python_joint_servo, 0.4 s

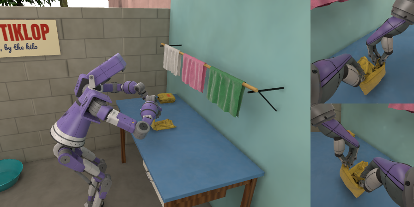R joints 88 35 -54 108 57 -78 44, 532 -39 932, -14 21 -97, 93 36 -6, 0, tips 15 45 121, 20 58 125, 3 56 125, -13 51 122. L joints 95 40 -64 107 63 -70 44, 536 45 933, -15 -21 -97, -92 38 6, 0, tips 15 -51 120, 21 -56 125, 3 -52 124, -12 -49 122. Torso joints 391. Base. Camera -127 -1561 1804, 37 83 -42, 92 -39 3
right.servo_j([1.528, 0.618, -0.947, 1.889, 0.998, -1.353, 0.766])
right.gripper.move(0.000)
right.move_thumb(0.015, 0.045, 0.121)
right.move_index(0.020, 0.058, 0.125)
right.move_middle(0.003, 0.056, 0.125)
right.move_ring(-0.013, 0.051, 0.122)
left.servo_j([1.665, 0.694, -1.121, 1.864, 1.108, -1.221, 0.773])
left.gripper.move(0.000)
left.move_thumb(0.015, -0.051, 0.120)
left.move_index(0.021, -0.056, 0.125)
left.move_middle(0.003, -0.052, 0.124)
left.move_ring(-0.012, -0.049, 0.122)
torso.move(0.391)
base.move(0.000, 0.000, 0.000)

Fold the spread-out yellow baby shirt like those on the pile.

right.servo_j([1.589, 0.548, -0.936, 1.700, 1.064, -1.359, 0.669])
right.move_thumb(0.019, 0.067, 0.110)
right.move_index(0.020, 0.039, 0.117)
right.move_middle(0.004, 0.047, 0.120)
left.servo_j([1.713, 0.614, -1.109, 1.678, 1.179, -1.240, 0.672])
left.move_thumb(0.019, -0.069, 0.110)
left.move_index(0.020, -0.037, 0.117)
left.move_middle(0.004, -0.045, 0.121)
left.move_ring(-0.012, -0.050, 0.122)
